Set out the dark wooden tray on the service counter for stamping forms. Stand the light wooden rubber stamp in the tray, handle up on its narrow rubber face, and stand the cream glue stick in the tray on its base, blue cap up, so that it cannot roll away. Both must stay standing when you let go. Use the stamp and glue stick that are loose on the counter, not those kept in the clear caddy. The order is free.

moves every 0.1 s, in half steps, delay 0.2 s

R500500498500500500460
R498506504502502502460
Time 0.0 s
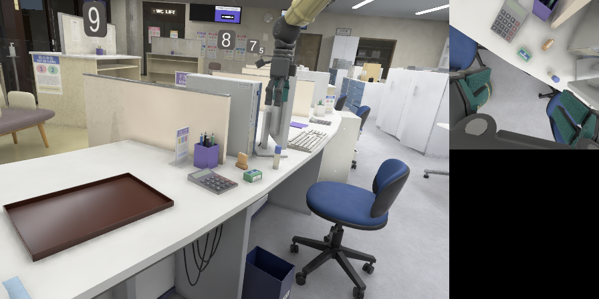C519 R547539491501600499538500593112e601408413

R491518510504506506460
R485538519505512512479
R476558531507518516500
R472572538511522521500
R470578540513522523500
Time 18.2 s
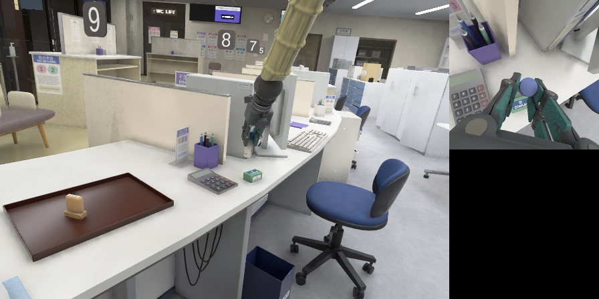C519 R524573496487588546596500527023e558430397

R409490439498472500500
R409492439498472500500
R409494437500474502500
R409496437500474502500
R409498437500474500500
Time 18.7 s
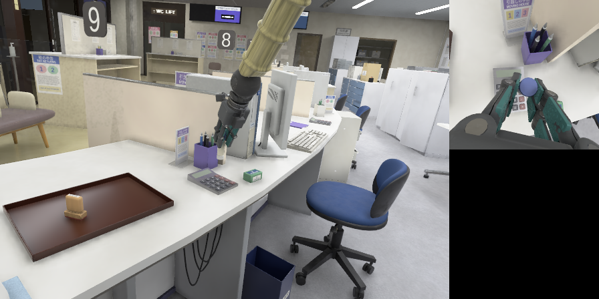C519 R499571479477588541586499550023e555429389

R409500439500472500500e485512481
R409502437498474500500
R409504437498474502500
R409506437500472502500
R411510439500472502500
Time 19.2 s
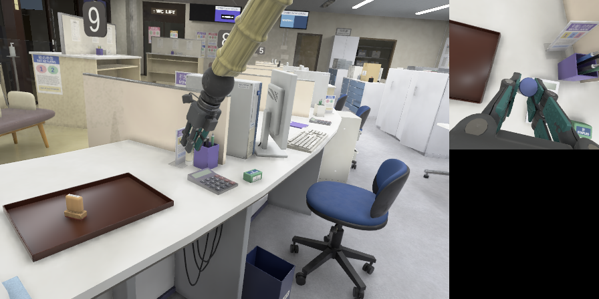C519 R473571462468588533571500570023e550433384

R411512439500474500500
R411516439500474500500
R409520437500474502500
R413524441500474502500
R421532445500476502500
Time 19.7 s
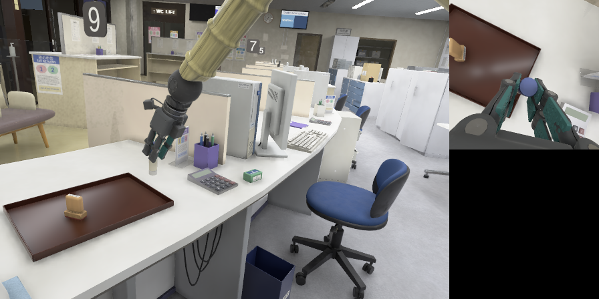C519 R448575445460588525551499586023e544441383

R429542450500478500500
R448546463500484500500
R467546478500490502500
R485542489
R496536498
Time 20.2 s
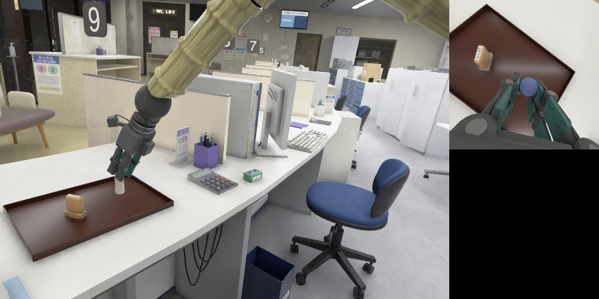C519 R432586434457588518536499593023e536454385

R500526500
R502518500
hold
hold
hold
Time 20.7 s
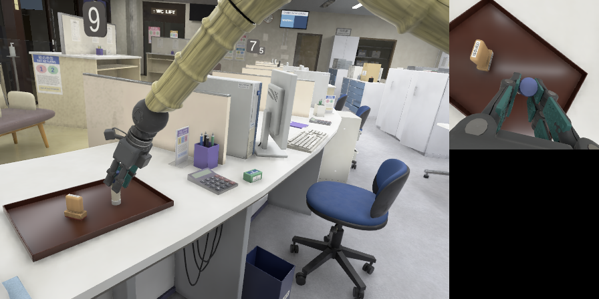C519 R431592433456588517536499593023e534458386

R502506502498500498538
hold
R500506500500500500500
hold
hold
R502498500
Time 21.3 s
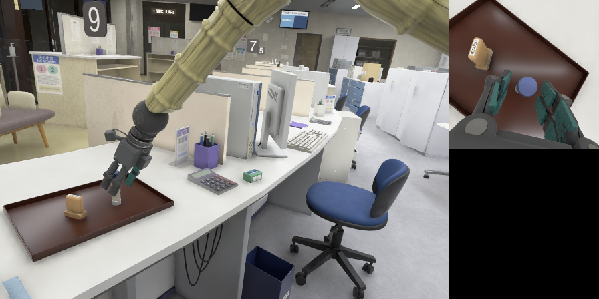C519 R431593434456588517535500594061e534458387

R504492500
R506480498
R510464495
R516448493
R523434491
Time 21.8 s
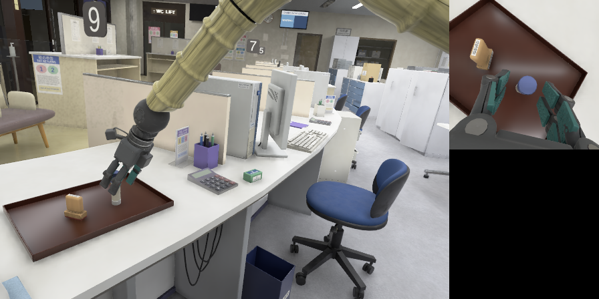C519 R432590433456588517535500593061e536455386

R525418491
R527414489
R525418489
R521434491
R514454495
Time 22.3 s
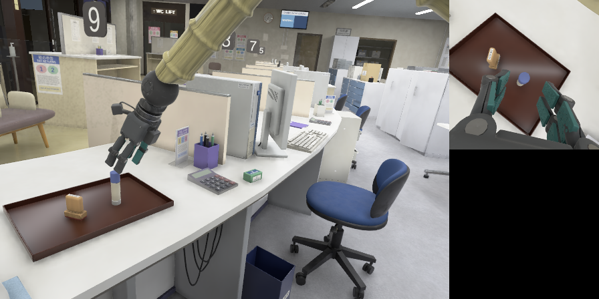C519 R438570431456588517536500593061e546438381

R508474496
R502490498
hold
R500500500
hold
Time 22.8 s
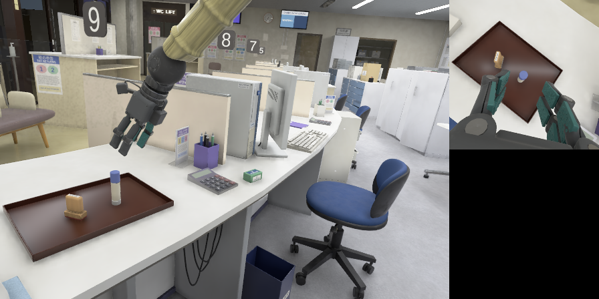C519 R441562430456588517536500593061e549433380

hold
hold
R502498500
hold
hold
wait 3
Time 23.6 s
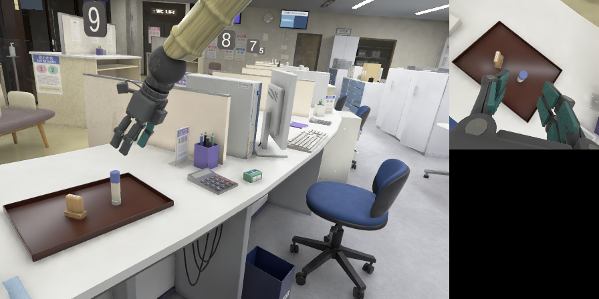C519 R441561430456588517536500593061e549433380

hold
hold
hold
hold
hold
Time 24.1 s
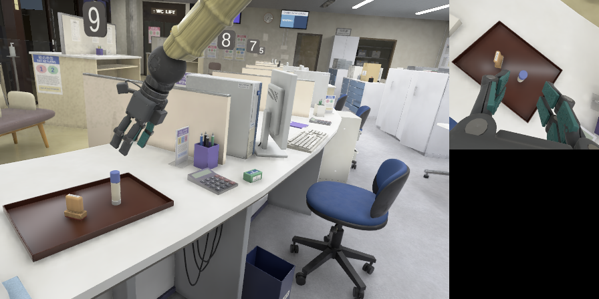C519 R441561430456588517536500593061e549433380

hold
hold
hold
hold
hold
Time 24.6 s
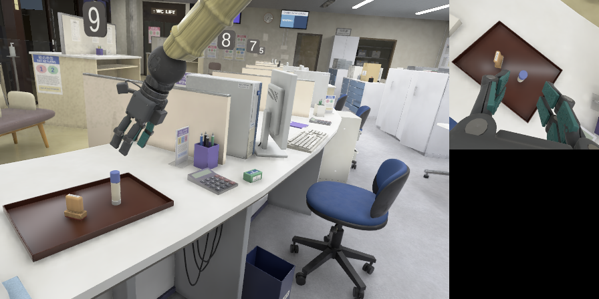C519 R441561430456588517536500593061e549433380

done
